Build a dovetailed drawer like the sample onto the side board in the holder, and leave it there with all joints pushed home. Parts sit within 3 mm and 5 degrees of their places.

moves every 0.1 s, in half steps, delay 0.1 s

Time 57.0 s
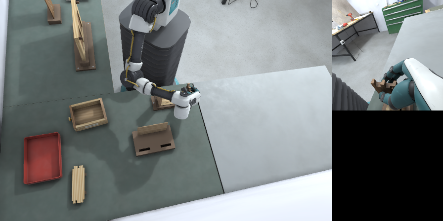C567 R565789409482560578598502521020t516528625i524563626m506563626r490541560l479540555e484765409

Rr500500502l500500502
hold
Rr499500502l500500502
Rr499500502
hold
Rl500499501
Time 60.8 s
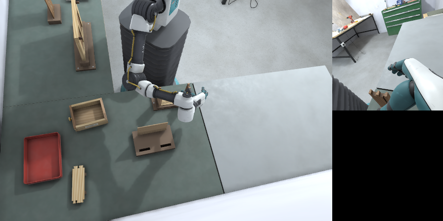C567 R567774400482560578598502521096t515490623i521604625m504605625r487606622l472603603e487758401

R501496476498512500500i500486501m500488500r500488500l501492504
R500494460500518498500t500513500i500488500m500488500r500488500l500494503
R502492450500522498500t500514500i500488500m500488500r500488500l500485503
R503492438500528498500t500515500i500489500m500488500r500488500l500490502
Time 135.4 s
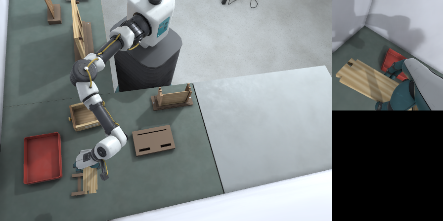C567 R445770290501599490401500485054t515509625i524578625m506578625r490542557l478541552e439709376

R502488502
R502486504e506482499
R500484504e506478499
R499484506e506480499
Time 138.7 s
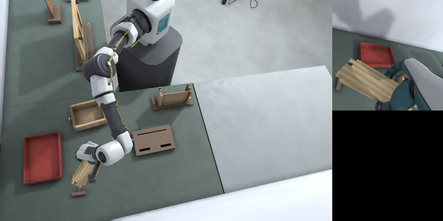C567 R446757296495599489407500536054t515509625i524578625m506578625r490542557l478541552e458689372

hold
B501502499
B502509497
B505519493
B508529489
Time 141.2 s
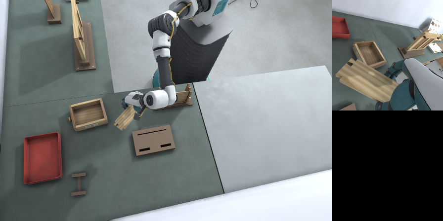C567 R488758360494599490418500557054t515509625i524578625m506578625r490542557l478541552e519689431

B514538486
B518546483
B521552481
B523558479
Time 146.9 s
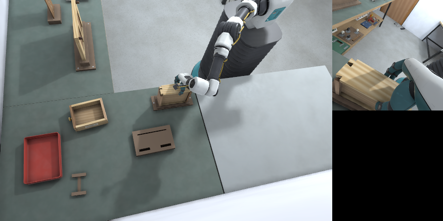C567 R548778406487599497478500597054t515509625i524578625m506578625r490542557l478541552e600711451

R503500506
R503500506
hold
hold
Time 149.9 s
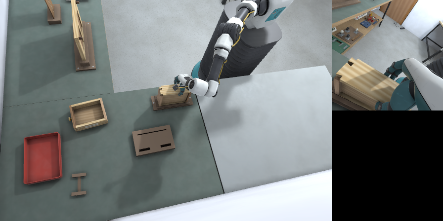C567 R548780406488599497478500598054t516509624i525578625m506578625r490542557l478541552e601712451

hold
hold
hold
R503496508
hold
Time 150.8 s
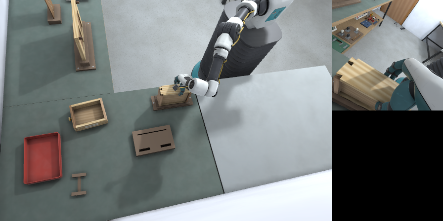C567 R548781406488599497477500597054t516509624i525578625m505578625r490542557l478541552e601712451

R503498506
hold
hold
hold
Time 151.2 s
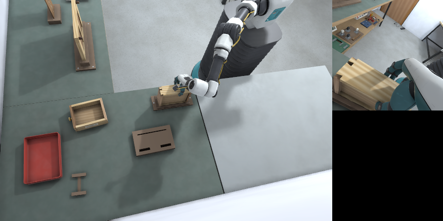C567 R548781406488599497477500597054t516509624i525578625m505578625r490542557l478541552e601712451

R503498506
R503500506500500498500
R503502506
R501502506
R503504506500502498500
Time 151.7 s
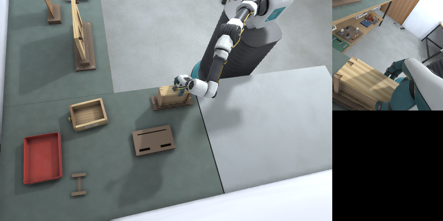C567 R548782406489599497477500597054t516509624i525578625m505578625r490542557l478541552e602713450

R503502506i499497500m501496499
R503502506
hold
hold
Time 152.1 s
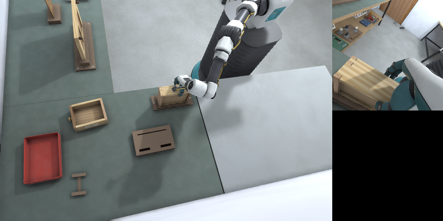C567 R548783406490599498478500598054t516509624i524579625m507578625r490542557l478541552e603716449

hold
R503496508
Rt500506500i500498500m500497500
Rt500502500i500499500m500499500
R503496506t500499500i500501500m500501500
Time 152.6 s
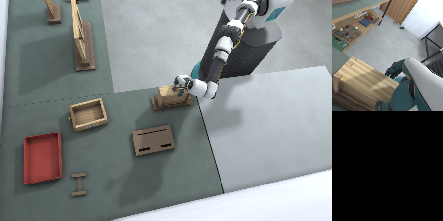C567 R548783406490599498478500598054t516509624i524579625m507578625r490542557l478541552e602715449

Rt500497500i500503500m500503500
Rt500495500i500506500m500505500
Rt500489500i500513500m500513500r500498503l501498502
Rt500494500r500497504l501498503
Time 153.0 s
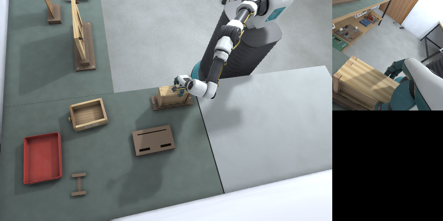C567 R548783406490599498478500598062t516505624i524583625m507582625r490542557l478541552e602715449

Rr500499506l500499506
Rt499502500r500500505
hold
Rr500500502
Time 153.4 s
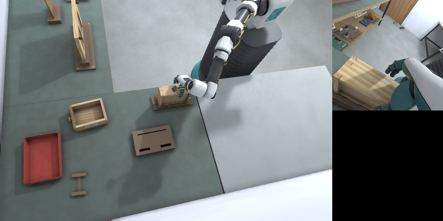C567 R548783406490599498478500598076t515501624i524592625m507592625r490540564l478540558e602715449

Rr500500502l501500501
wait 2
R503476506
R505454507
R505430509
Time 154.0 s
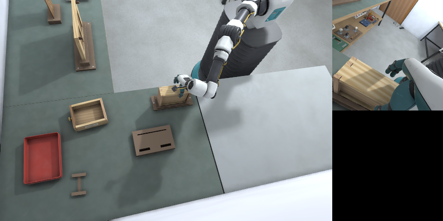C567 R548779406490599498478500598076t515501624i524592625m507593625r490540566l479539559e602713450

R507418511
R505412509
R505416507
R504430504
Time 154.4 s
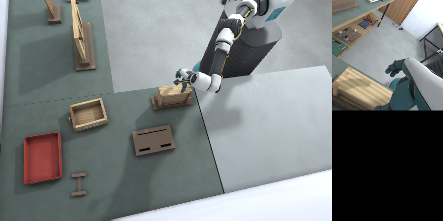C567 R549764406490599497478500598076t515501624i524592625m507593625r490540566l479539559e601706453

R503448506
R503472506
R503486506
hold
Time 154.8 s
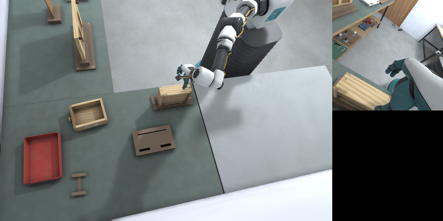C567 R549757406490599498478500598076t515501624i524592625m507593625r490540566l479539559e602705453

hold
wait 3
R503498508
hold
hold
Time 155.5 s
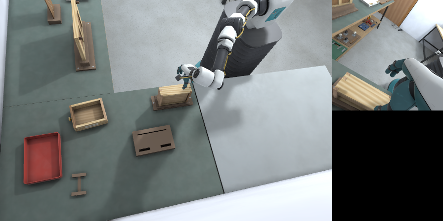C567 R549757406490599498478500598076t515501624i524592625m507593625r490540566l479539559e602705453

hold
hold
hold
hold
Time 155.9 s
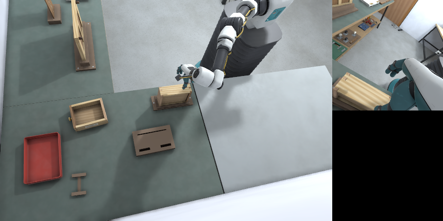C567 R549757406490599498478500598076t515501624i524592625m507593625r490540566l479539559e602705453

hold
hold
hold
hold
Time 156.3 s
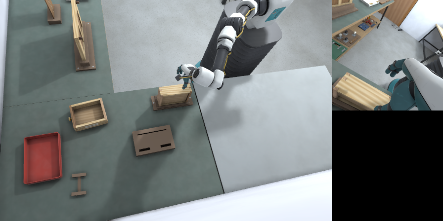C567 R549757406490599498478500598076t515501624i524592625m507593625r490540566l479539559e602705453

done
